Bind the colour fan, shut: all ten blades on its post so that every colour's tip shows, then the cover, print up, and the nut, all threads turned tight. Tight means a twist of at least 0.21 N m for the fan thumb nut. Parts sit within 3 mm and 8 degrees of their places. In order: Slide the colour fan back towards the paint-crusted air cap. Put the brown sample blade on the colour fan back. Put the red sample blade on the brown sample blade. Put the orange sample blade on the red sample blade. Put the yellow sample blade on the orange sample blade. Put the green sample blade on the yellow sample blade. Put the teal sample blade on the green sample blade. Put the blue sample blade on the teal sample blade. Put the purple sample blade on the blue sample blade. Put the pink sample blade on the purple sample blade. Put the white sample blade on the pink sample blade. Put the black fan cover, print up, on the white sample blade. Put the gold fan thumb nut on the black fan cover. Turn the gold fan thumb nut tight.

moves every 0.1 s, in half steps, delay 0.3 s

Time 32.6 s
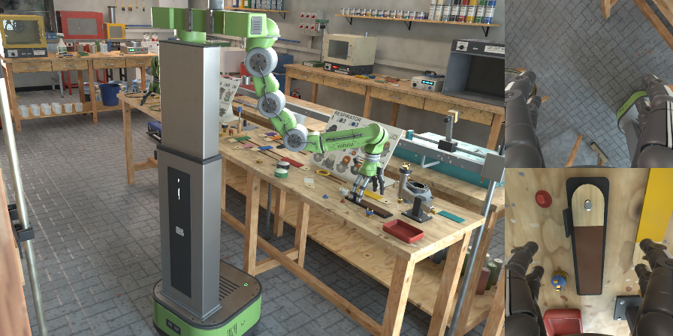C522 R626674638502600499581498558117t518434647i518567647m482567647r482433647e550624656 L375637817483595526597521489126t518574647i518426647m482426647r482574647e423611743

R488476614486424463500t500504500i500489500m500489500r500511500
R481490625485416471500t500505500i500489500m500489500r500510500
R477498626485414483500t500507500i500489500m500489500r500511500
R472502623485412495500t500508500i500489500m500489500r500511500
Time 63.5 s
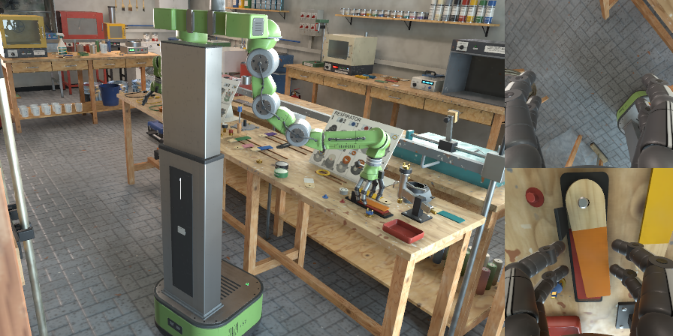C522 R627680638500600500582500557058t518463647i518537647m482537647r482463647e553619656 L376637819483595526597521489126t518574647i518426647m482426647r482574647e425611745

R498516500
R498510498t500501500i500499500m500499500r500501500
R496504497t500505499i500494499m500494499r500506499
Rt500503500i500498500m500498500r500502500
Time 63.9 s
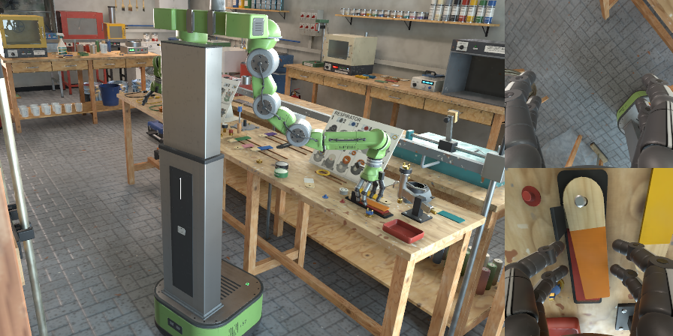C522 R627682638500600500582500557058t518463647i518537647m482537647r482463647e553620656 L376637819483595526597521489126t518574647i518426647m482426647r482574647e425611745

R494500497t500503500i500497500m500497500r500503500
Rt500506499i500491499m500491499r500509499
R494498497t500501500i500499500m500499500r500501500
Rt500505499i500494499m500494499r500506499
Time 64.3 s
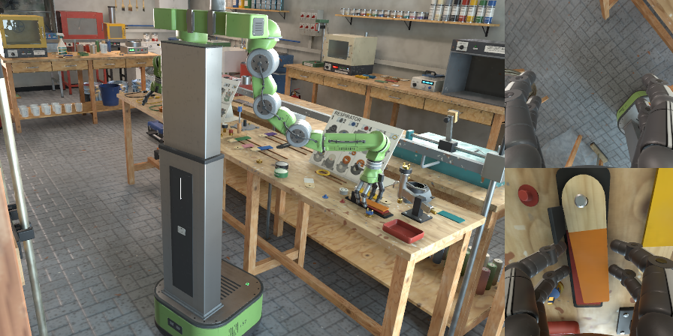C522 R627684638500600500582500557052t518466646i518534646m482534646r482466646e552620656 L376637819483595526597521489126t518574647i518426647m482426647r482574647e425611745

R496496497t500500501i500501501m500501501r500499501
R498492498
R498488500
R500486500i500501500
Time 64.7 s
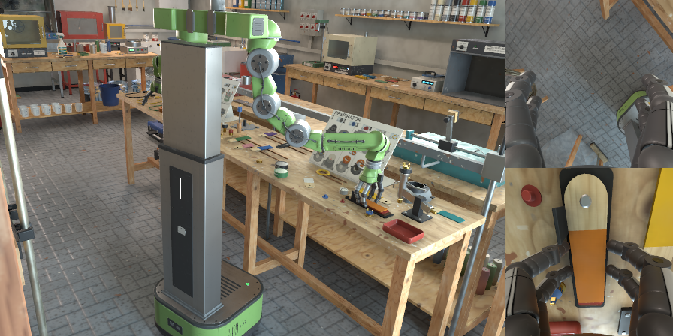C522 R626684637500600500582500557044t518470646i518529646m482530646r482470646e552620656 L376637819483595526597521489126t518574647i518426647m482426647r482574647e425611745

R500486500
R498488500
R498492500
hold
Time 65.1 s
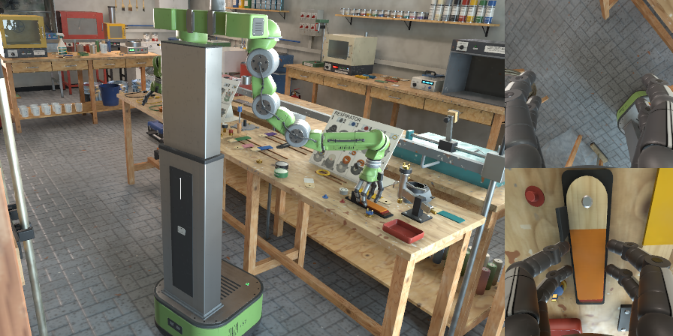C522 R627681637500600500582500557045t518469647i518530647m482531647r482469647e552620656 L376637819483595526597521489126t518574647i518426647m482426647r482574647e425611745

hold
hold
R498480498t500502499i500498499m500497499r500503499
R498460500500496498500t500506498i500492498m500491498r500509498
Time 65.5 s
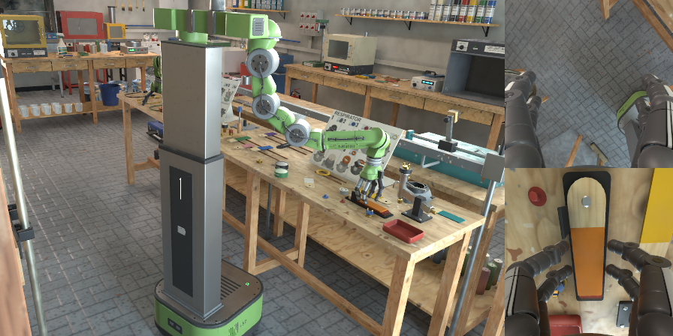C522 R626680637500600500582500557046t518469647i518531647m482531647r482469647e552619656 L376637819483595526597521489126t518574647i518426647m482426647r482574647e425611745

R499446504496480489500t500502500i500498500m500498500r500503500
R500444510492458478500t500505499i500493499m500493499r500507499
R503460515485434469500t500499501i500502501m500503501r500497501
R505480519478418464500
R508492524474408473500
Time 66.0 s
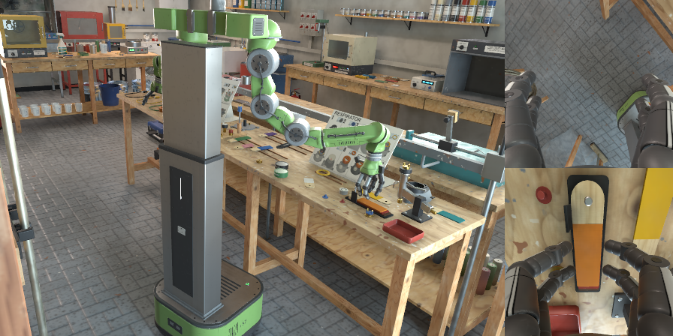C522 R627672638506600498576497565038t518473646i518527646m482526646r482474646e548619658 L377637819483595526597521489126t518574647i518426647m482426647r482574647e425611745

R510494524472404485500
R512496523470402495500
R512498523469402501500e501490506
R512498523469404504500e507486505
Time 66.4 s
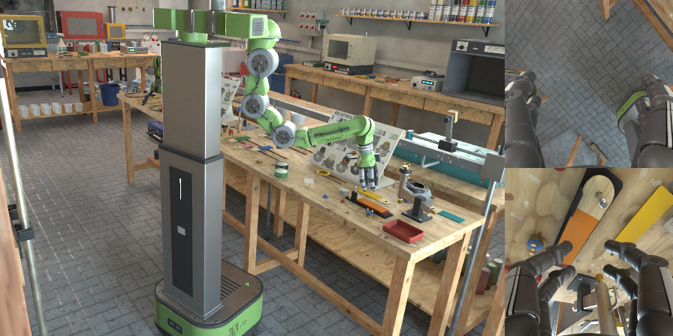C522 R629667642529596494523499597039t518473647i518528646m482528647r482472647e537624661 L376637819483595526597521489126t518574647i518426647m482426647r482574647e425611745

R512496525469402504500e507486505 Le500498498
R510500524469402504500
R509500526469402503500
R510502524469404503500
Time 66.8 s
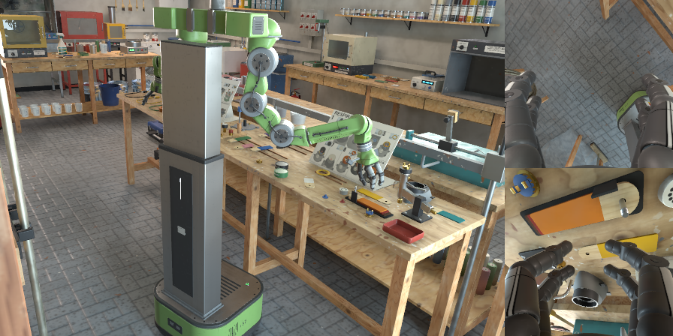C522 R632667647532595495454520586039t518473647i518528646m482528647r482472647e537621662 L376637819483595526597521489126t518574647i518426647m482426647r482574647e425611744

R508502524469402504500
R510504524471400505500
R510502524473404505500
R508502522473410503500
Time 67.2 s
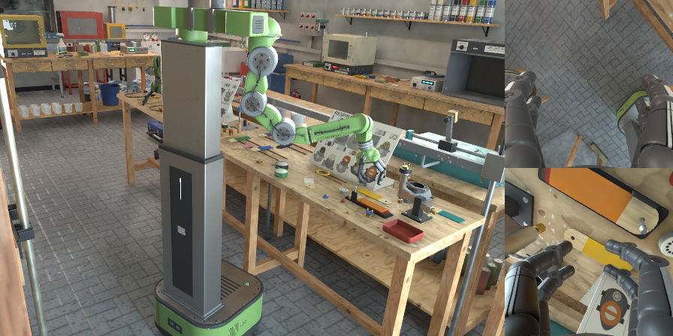C522 R634667653532595496410532528039t518473647i518528646m482528647r482472647e539620663 L376637819483595526597521489126t518574647i518426647m482426647r482574647e425611745

R505504519477422502500
R502510513486448501500
R501516506492474499500
hold
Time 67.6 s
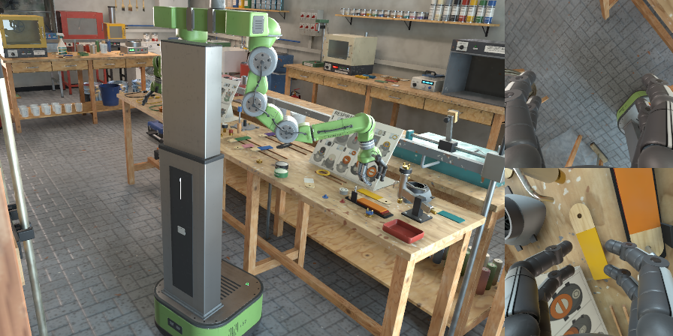C522 R636668658531595498413527458039t518473647i518528646m482528647r482472647e541618664 L376637819483595526597521489126t518574647i518426647m482426647r482574647e425611745

R498504498500498500500
hold
hold
R502506500501500506500
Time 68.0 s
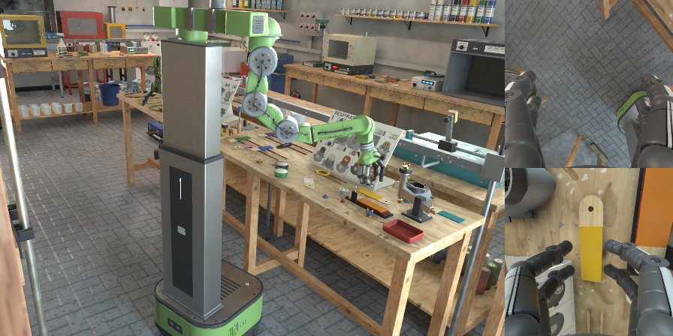C522 R637670660531595499423524442039t518473647i518528646m482528647r482472647e541619664 L376637819483595526597521489126t518574647i518426647m482426647r482574647e425611745

R508516503501500516500
R511524504501500527500
R515530507500500533500
R513532504500500533500
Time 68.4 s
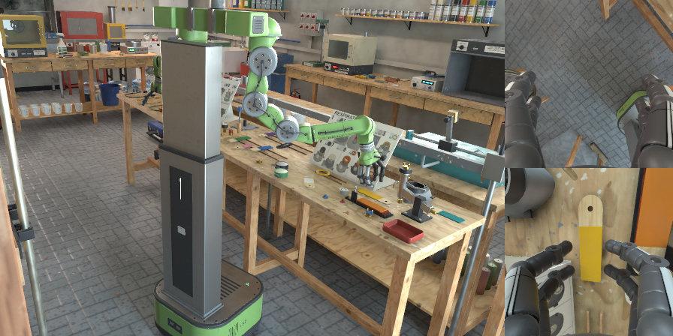C522 R637672660527596499422522442039t518473647i518528646m482528647r482472647e545617664 L376637819483595526597521489126t518574647i518426647m482426647r482574647e425611745

R511530504501500529500
R506530503501500516500
R500528502
R496528499
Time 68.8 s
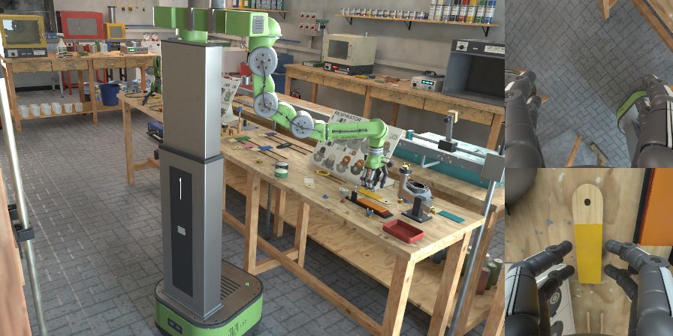C522 R639679661505600500419504442039t518473647i518528646m482528647r482472647e561610664 L377637819483595526597521489126t518574647i518426647m482426647r482574647e425611745

R498522498
R498512500
hold
hold
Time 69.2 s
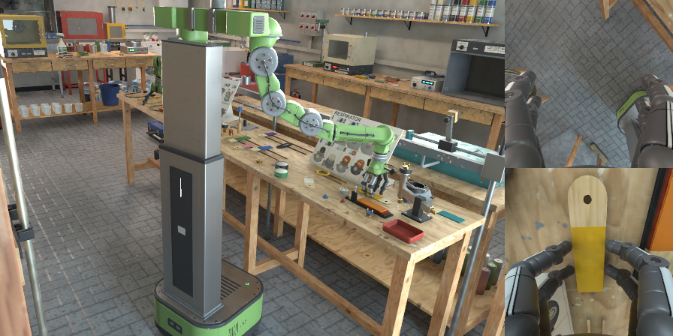C522 R640685661500600500419500442039t518473647i518528646m482528647r482472647e564610664 L376637819483595526597521489126t518574647i518426647m482426647r482574647e425611745

Rt500503500i500498500m500497500r500503500
Rt500505500i500495500m500495500r500505500
Rt500505500
Rt500499500i500501500m500499500r500505500
Rt500504499i500495499m500494499r500505499
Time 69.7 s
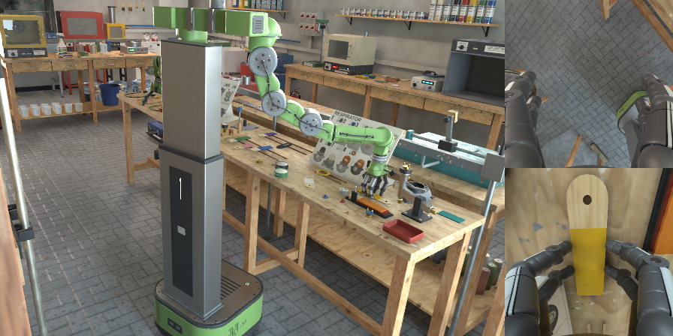C522 R640685661500600500419500442038t518473647i518528646m482528647r482473647e564610664 L376637819483595526597521489126t518574647i518426647m482426647r482574647e425611745

Rt500507498i500491498m500491498r500508498
hold
Rt500506498i500491498m500491498r500508498
Rt500505499i500491498m500491498r500509498
Ri500490497m500490497r500510497
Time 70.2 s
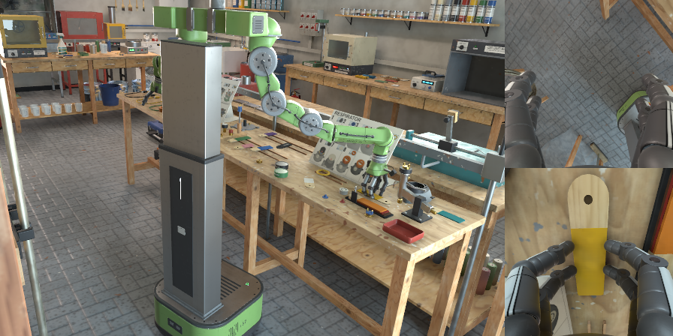C522 R640685662500600500419500442031t518478646i518525646m482525646r482477646e564610664 L376637819483595526597521489126t518574647i518426647m482426647r482574647e425611745

Rt500506499i500488497m500489497r500512497
R496506499t500507498i500487496m500487496r500513496
R498494500i500486496m500486496r500514496
R496474497t500508497i500484495m500484495r500516495
R496438497t500509497
R491414496500504498500
